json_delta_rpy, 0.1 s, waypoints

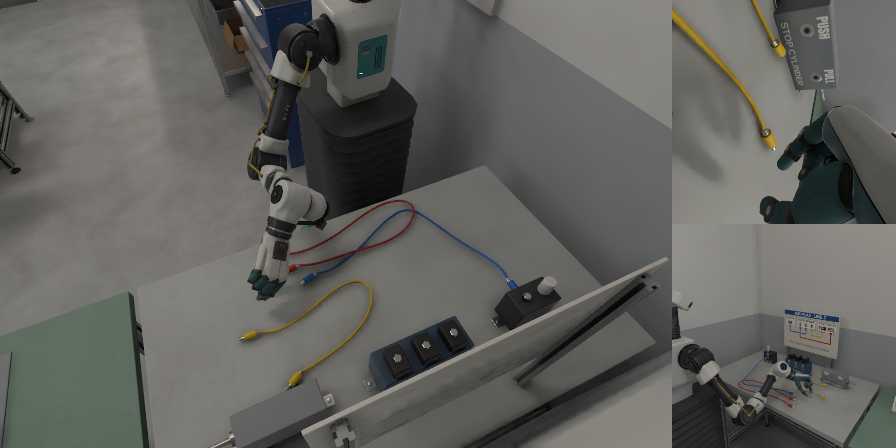R 474 -508 921, -7 -65 -76, 98 -17 5, 16, tips 16 26 125, 15 69 126, 6 44 74, -10 40 66, -21 39 59. Base. Camera 930 -506 1700, -55 24 -80, 44 90 -3

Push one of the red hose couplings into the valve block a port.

{"arm": {"position": {"x": -46.9, "y": 127.3, "z": -0.2}, "rotation": {"roll": 0.5, "pitch": -0.1, "yaw": 12.3}, "grip": 0.17, "thumb": {"thumb_x": -0.6, "thumb_y": -0.8, "thumb_z": -0.4}, "index": {"index_x": -0.1, "index_y": -0.5, "index_z": -0.1}, "middle": {"middle_x": -0.1, "middle_y": 0.2, "middle_z": 0.1}, "ring": {"ring_x": -0.1, "ring_y": 0.0, "ring_z": -0.1}, "little": {"little_x": 0.3, "little_y": -0.1, "little_z": -1.6}}, "base": {"forward": -0.4, "left": 0.4, "turn_left": 0.0}}
